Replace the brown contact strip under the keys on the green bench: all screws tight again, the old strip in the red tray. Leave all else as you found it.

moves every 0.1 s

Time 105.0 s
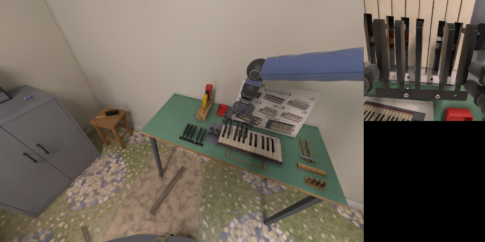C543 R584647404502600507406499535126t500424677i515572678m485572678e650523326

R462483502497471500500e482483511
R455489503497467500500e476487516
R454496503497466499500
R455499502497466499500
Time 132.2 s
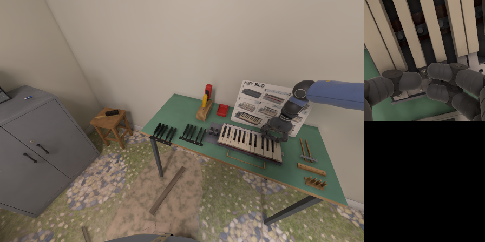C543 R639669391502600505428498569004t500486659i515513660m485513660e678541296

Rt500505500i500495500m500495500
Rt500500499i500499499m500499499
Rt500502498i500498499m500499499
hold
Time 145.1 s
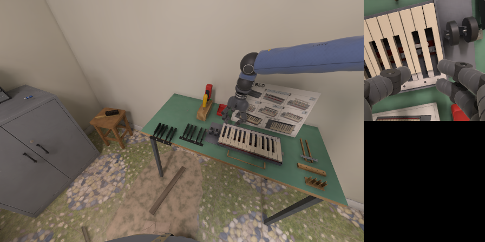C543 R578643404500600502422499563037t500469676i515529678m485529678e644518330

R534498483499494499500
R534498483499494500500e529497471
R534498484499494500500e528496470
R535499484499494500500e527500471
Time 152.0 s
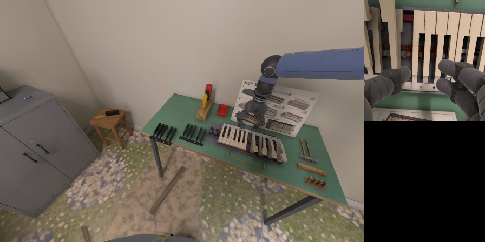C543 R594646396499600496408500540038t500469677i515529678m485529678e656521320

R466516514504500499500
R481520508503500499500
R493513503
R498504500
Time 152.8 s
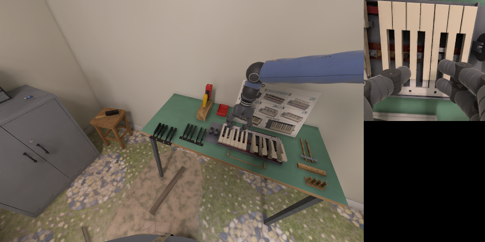C543 R585654400500600500408500540038t500469677i515529678m485529678e650526327

R499519500
R499518500e505510498
R499514500e505506497
R499509500
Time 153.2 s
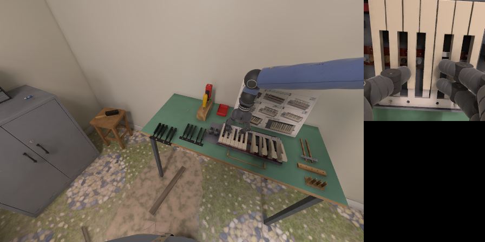C543 R584662400500600500408500540038t500469677i515529678m485529678e649530329

hold
R499501500
hold
hold
Rt500505500i500496500m500496500
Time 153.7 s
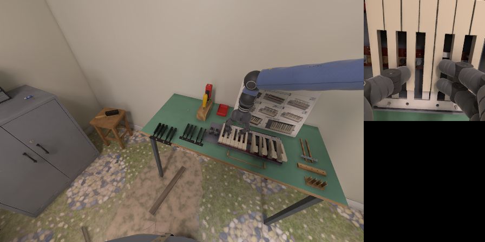C543 R585663400500600500408500540038t500469677i515529678m485529678e649531329

Ri500495500m500495500
Rt500506500m500495500
Rt500506500i500501500m500495500
Rt500501500i500499500m500499500
Rt500507497i500495498m500494498
Rt500512495i500490497m500490496
Rt500517493i500487496m500487495
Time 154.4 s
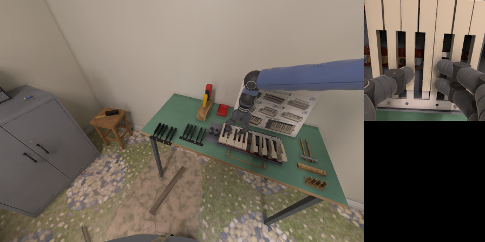C543 R585663400500600500408500540030t500474677i515526678m485526678e650531329

R499500499500500500500t500517494m500487496
R499497499
R499493500
R499489500
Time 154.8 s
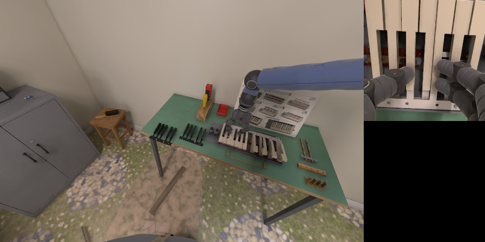C543 R584661400500600500408500540030t500474677i515526678m485527678e650530328

R499486500
R499484500
R499484500
R499490500
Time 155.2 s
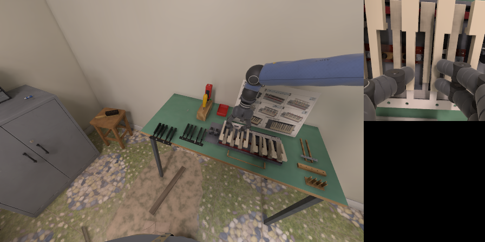C543 R584655400500600500408500540030t500474677i515526678m485527678e651527327

hold
hold
R498488500
R494476502e502486494
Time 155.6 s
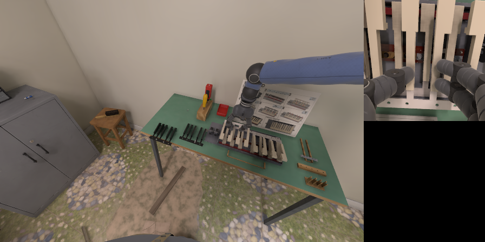C543 R584653400500600500408500540030t500474677i515526678m485527678e650526326

R482470507499500501500e493484502
R469472512498500501500e483486511
R459479517498500500500e474489519
R455486519498500500500
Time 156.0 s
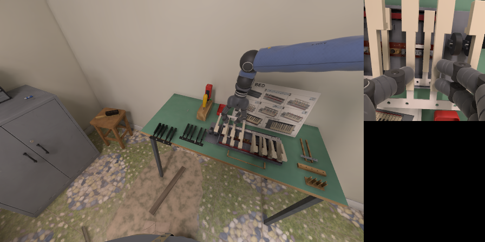C543 R572641405499600499408500540030t500474677i515526678m485527678e641519332

R453491519498500501500
R453492519498500501500
R453493520498500501500e465499522
R452494521e462496521
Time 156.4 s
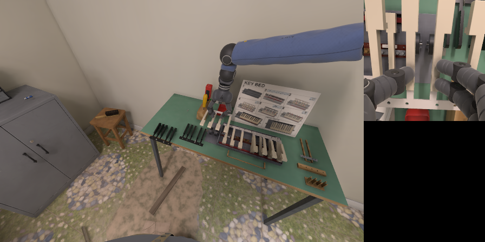C543 R552637413498600495408500540030t500474677i515526678m485527678e624519344

R452494521499500501500e458487518
R453495521498500501500e456488517
R454495521e460498516
R454498521499500501500e461505516
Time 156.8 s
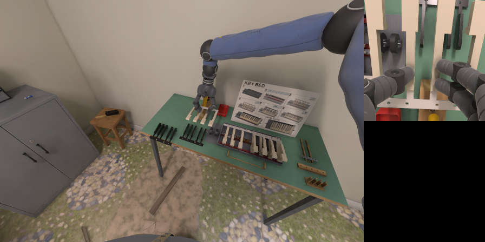C543 R531635422497600492408500540030t500474677i515526678m485527678e602515353

R454499522499500501500e459506515
R454500523499500501500
R454502524499500501500
R455506525499500501500
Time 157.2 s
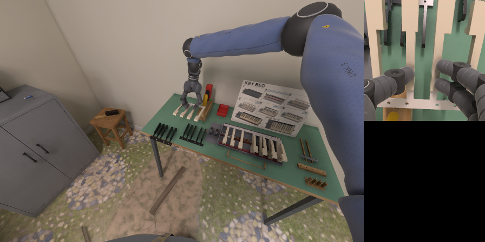C543 R510635432495599489408500540030t500474677i515526678m485527678e579519360

R458513526499500501500
R463521527499500500500e446523509
R474532525499500500500e453529507
R484540522e465534505
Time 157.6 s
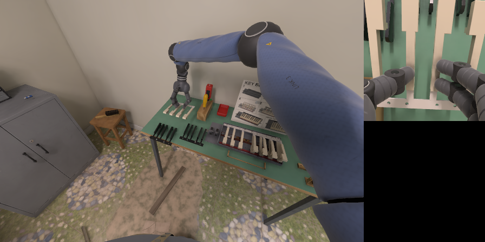C543 R495644443494599486408500540030t500474677i515526678m485527678e553531364

R493543516500500500500
R497540510
R500532505
R500525501501500500500
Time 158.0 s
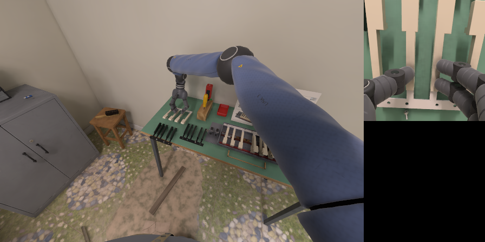C543 R492661448494599485408500540030t500474677i515526678m485527678e542545364

R500517500
R500513499
R500506500
hold
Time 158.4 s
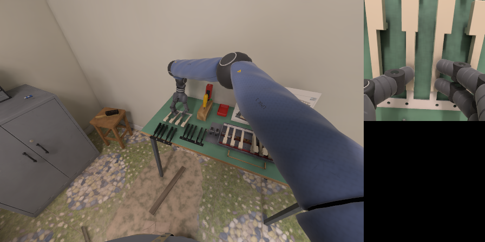C543 R493666448493599485408500540030t500474677i515526678m485526678e543549365

R499502500
hold
Rt500516494i500488496
R500501501t500502499i500501500m500500499
R500500501t500476502i500524502m500524502
R500498501t500462501i500535502m500535502
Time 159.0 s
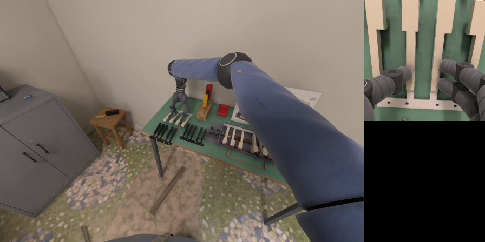C543 R493666448494599485408500540053t500463678i515538680m485538680e543549365

R499495501t500460500i500538499m500539499
R500486502t500473498i500524498
R503477502t500488498i500512498m500512498
R513474496
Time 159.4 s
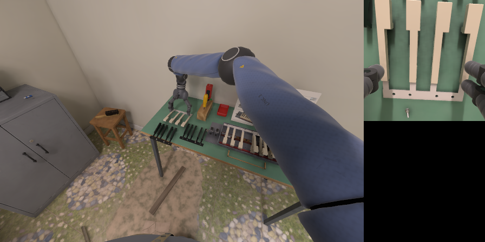C543 R494659449494599486408500540117t500429677i515568678m485569678e544545365

R524477489501500499500e548470500
R532482485e558471498
R534488481501500500500e562477495
R534493479501500500500e560483493
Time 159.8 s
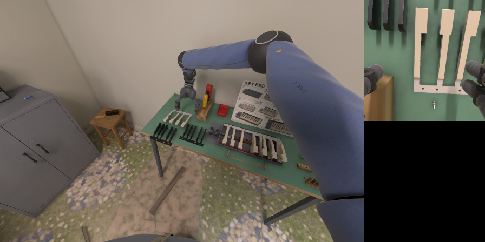C543 R509652442495599489408500540118t500429676i515569678m485570678e565534364

R534493479501500499500e555485491
R535495479501500499500e553486489
R535496479e550488488
R536495479501500499500e550489486
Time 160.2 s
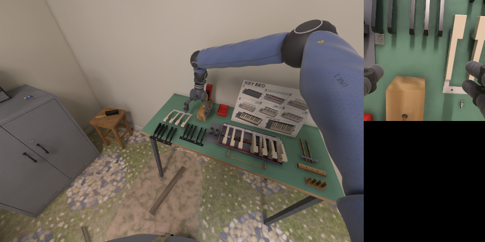C543 R525650433496600491408500540118t500429676i515569678m485570678e587527360

R535496479e549491484
R535497479501500499500e546491483
R536497479e544491482
R536497479501500499500e543492481
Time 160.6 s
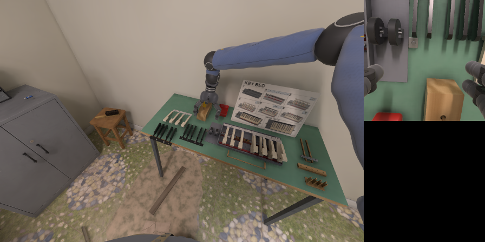C543 R541649424497600494408500540118t500429676i515569678m485570678e606523354

R535500478e543493479
R535500478501500499500
R535499479
R534500479501500499500
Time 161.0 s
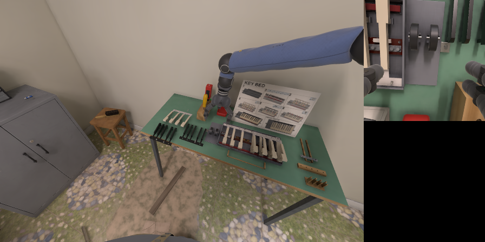C543 R558649415498600496408500540118t500429676i515569678m485570678e623520345

R535501479501500499500e539496475
R535501479501500499500e538496474
R534502479501500499500e537498473
R535505479501500499500e535500473
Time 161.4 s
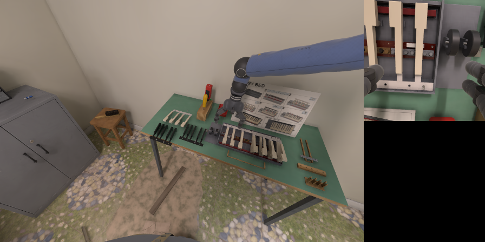C543 R574650406499600499408500540118t500429676i515569678m485570678e637519336

R533507480501500499500
R526512484
R516514490
R507510495
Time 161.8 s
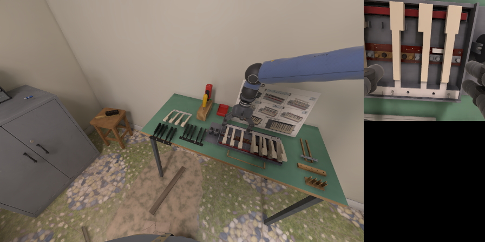C543 R584655400500600499408500540118t500429676i515569678m485570678e647521328

hold
R499500500501500500500
hold
R499499500
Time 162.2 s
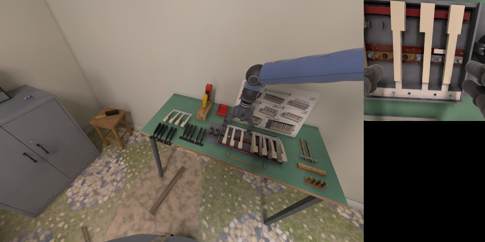C543 R584655400500600500408500540118t500429676i515569678m485570678e648522328

R499501500
R499511500
R499522501500500499500e501512503
R500523501e501513503
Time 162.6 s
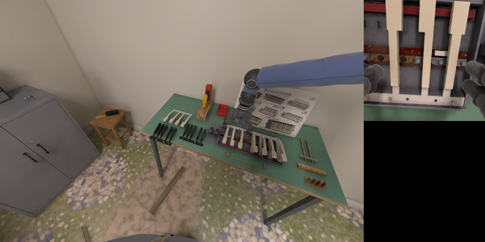C543 R584662401500600500408500540118t500429676i515569678m485570678e647525329

R500518500e503511500
R499510499
hold
R499499500
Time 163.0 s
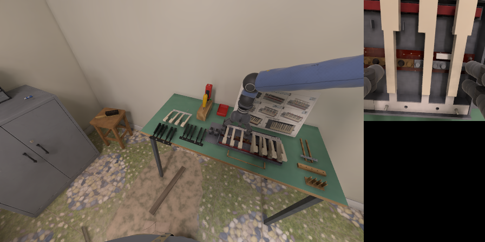C543 R584665400500600500408500540118t500429676i515569678m485570678e647527330

hold
Rt500508500i500496500m500496500
Rt500509500
Rt500506500i500495500m500496500
Rt500497500i500495500m500495500
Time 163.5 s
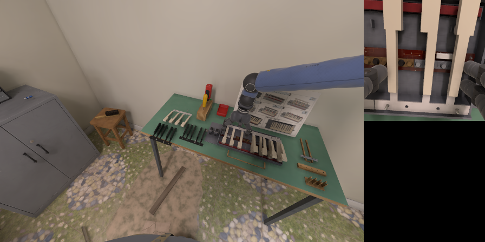C543 R584665400500600500408500540108t500435676i515565678m485566678e647527330

Ri500495500
Ri500501500m500495500
Rm500495500
Rt500502500i500499500m500499500
Rt500507500i500494500m500497500
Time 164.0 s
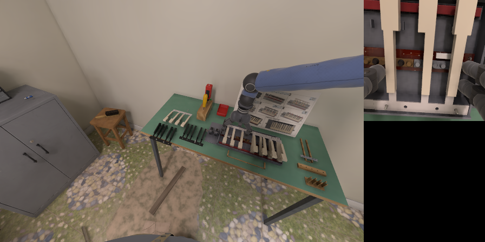C543 R584665401500600500408500540109t500432676i515564678m485562678e647527330

Rt500512501i500490501m500493501
R499499500t500514501i500490501m500490501
R499496500m500489500
R499492500t500513500i500489500m500488500
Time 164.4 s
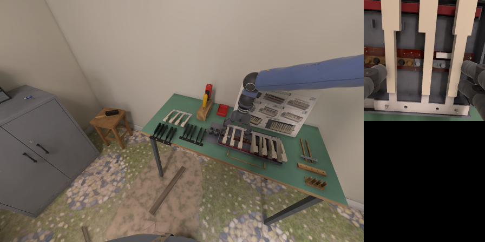C543 R584664400500600500408500540105t500434677i515562679m485561678e647527330

R499489500i500490500m500489500
R499488500t500514500
R499486500
R499486500
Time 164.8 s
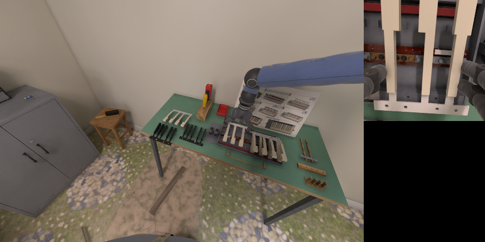C543 R584658401500600500408500540105t500434677i515561678m485561678e647524329

R499491499
R499497499499500500500
hold
hold
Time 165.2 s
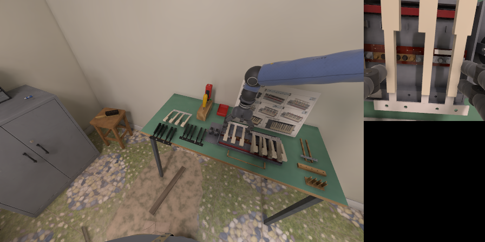C543 R584657400500600500408500540105t500434676i515561678m485561678e647523329

R497486501
R493473503e501484494
R480468508498500501500e491482502
R466470513496500501500e481487512
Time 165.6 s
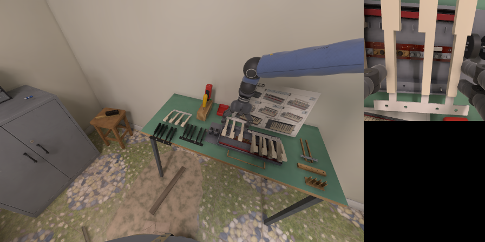C543 R578646403499600498408500540105t500434676i515561678m485561678e645517329

R457474518496500501500e472490519
R454480520496500501500e468493522
R453484521496500502500e466497523
R452486522496500502500e464497522
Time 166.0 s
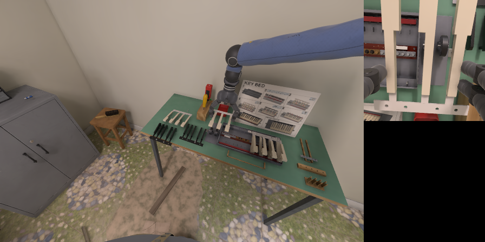C543 R558638411497600492408500540105t500434676i515561678m485561678e629514340

R452488522496500501500e462500522
R451490522496500501500e461502521
R451494523496500502500e458504521
R451497523497500502500e458505519
